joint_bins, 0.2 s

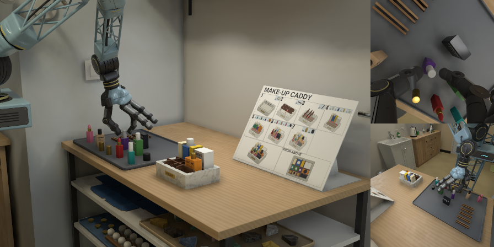R joints 41 50 62 135 -94 44 137, 568 81 87, 24 0 -97, 67 -72 17, 28, tips 0 -28 175, 30 122 159, 0 23 177, -30 122 159. Torso joints 530. Camera -156 -1680 544, 48 85 -22, 87 -50 -1

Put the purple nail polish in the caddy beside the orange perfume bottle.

128 128 127 128 127 128 129 38 128 132 127 128 125 130 128 122 126 128 125 130 128
